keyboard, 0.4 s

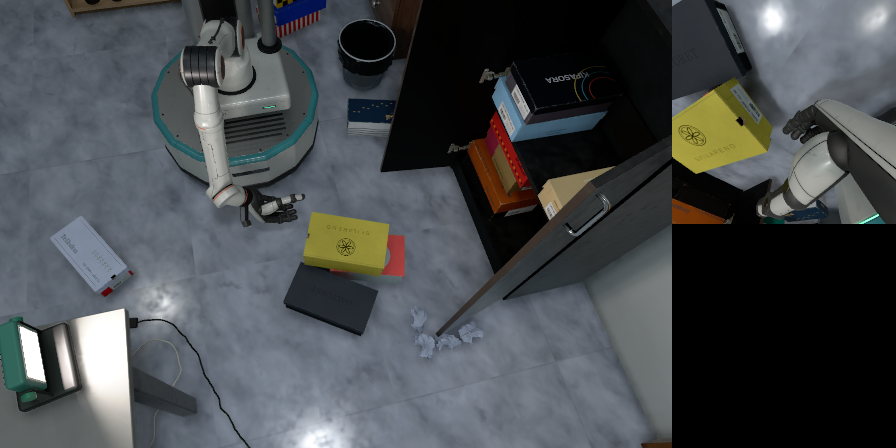R -71 1532 796, 94 20 27, -20 98 0, 123, tips 22 -6 177, 30 139 178, 6 139 178, -18 140 172, -39 138 150. Base. Camera 1747, 4 90 43, 100 -5 0

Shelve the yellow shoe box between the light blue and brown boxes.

> a19 f42 s44 k1 e14 l7 x1
